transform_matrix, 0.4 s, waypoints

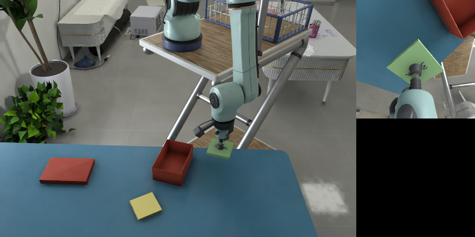R 506 387 100, 0 0 -100, 2 -100 0, 0. Camera 1114 842 778, -54 -59 -60, -74 68 0
matrix: 1.000 0.022 -0.004 0.506 0.022 -1.000 0.001 0.387 -0.004 -0.001 -1.000 0.100; gripper: 0.000

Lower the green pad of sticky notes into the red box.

matrix: 0.999 0.043 0.000 0.616 0.043 -0.999 0.000 0.279 0.000 0.000 -1.000 0.088
